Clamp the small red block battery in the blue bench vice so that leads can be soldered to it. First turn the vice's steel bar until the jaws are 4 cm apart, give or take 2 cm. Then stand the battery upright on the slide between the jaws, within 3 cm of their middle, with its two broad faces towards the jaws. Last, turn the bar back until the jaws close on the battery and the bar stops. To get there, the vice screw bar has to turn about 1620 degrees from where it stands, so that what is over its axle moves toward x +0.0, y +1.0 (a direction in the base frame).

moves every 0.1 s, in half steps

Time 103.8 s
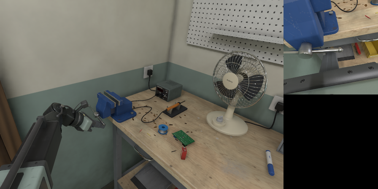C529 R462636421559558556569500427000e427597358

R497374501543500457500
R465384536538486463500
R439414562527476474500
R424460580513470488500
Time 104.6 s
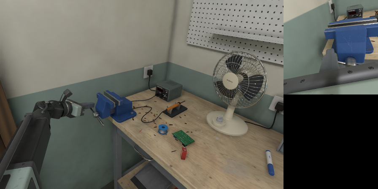C529 R442622442546538580587499450000e417597364

R498626493447490531500
R529612460450504530500
R557584432461520523500
R573534413483536511500
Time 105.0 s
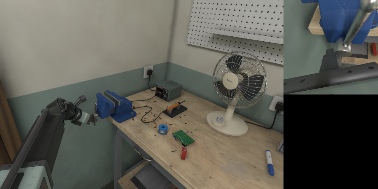C529 R447644435536571561586500449000e427597369

R583486410507546494500
R576436422526540478500
R554400444540528464500
R519382479544510459500
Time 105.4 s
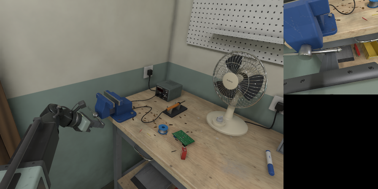C529 R460637420558559556570499428000e425597356

R488374508542496459500
R458392541535484466500
R434428569523474479500
R422476583507470492500
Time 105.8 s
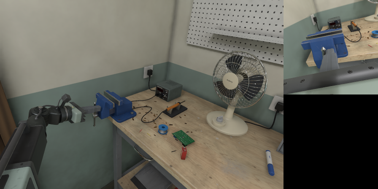C529 R456614425566526571573500432000e417597354

R421518581491468505500
R433554566482472514500
R456570541474480518500
R477550519480490512500
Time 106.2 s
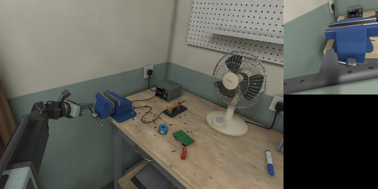C529 R442621441547536580586499450000e416597362

R490522505491496505500
hold
R501502498499500502500
R500508500497500503500
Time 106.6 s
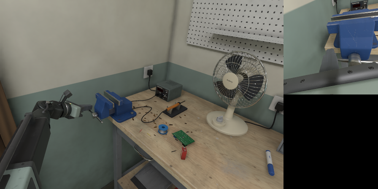C529 R440624441545540580587500451000e416597363

R497542501483496511500
R500578500467492517500
R517600479454496523500
R540600453454508525500
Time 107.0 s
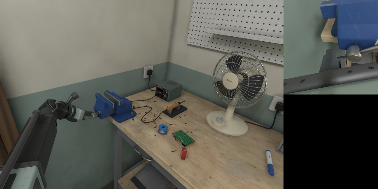C529 R442637440537560571589499454000e422597368

R563566428469526520500
R576520411491542507500
R583468410513546488500
R572420425533538470500
